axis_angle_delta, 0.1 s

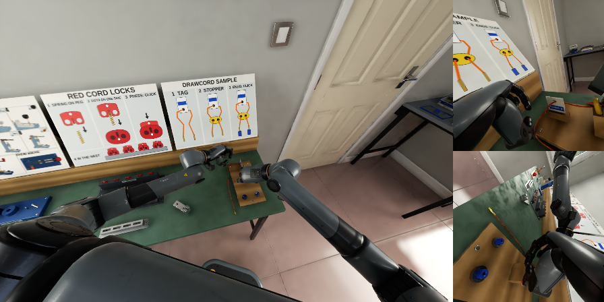R 496 26 857, 45 17 -88, -26 96 5, 0, tips 17 39 107, 24 51 109, 6 45 63, -14 43 56. L 584 131 850, 21 -48 -85, -92 19 -34, 2, tips 16 -33 108, 25 -60 109, 6 -43 74, -13 -40 65. Base. Head 15 49. Camera 126 20 1455, 64 17 -75, 26 -97 0

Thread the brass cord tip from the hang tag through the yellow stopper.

right position: 0.0 0.0 0.0; thumb: 0.3 0.5 -0.2; index: 0.0 -0.7 -0.5; middle: 0.0 0.0 0.0; ring: 0.0 0.0 0.0
left position: 0.2 -2.4 -0.4; rotation: 0.81 -0.30 0.51 0.1; gripper: 0.7; thumb: 0.0 0.3 0.0; index: 0.0 -0.3 0.0; middle: 0.0 0.0 0.1; ring: 0.0 0.0 0.1
base: 0.0 0.0 0.0
